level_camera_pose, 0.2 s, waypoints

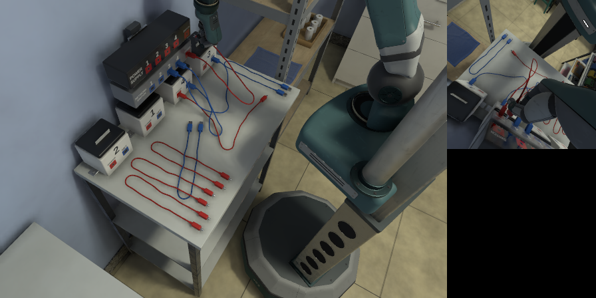R -50 598 801, -53 75 40, 59 66 -46, 0, tips 43 52 114, 20 46 121, 5 40 64. Base. Camera 841, 4 82 56, 100 -5 0
R488649450447575540559566454000t500500500i500500500m500500500 B500500500

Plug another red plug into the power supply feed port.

R485650452446574540558567454000t483503503i501495497
